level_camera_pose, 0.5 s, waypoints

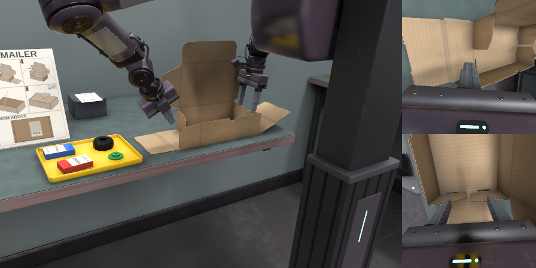R 183 361 1200, -13 99 -7, -51 -1 86, 69. L -78 362 1010, 36 80 48, 79 -54 31, 0. Base. Camera 447, 2 37 93, 100 -4 0
R546590550487599493449499586069 L481590503536580548579446531000 B500500500

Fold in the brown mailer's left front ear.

R546593550488599492449500586070 L491597487538582544577446534000
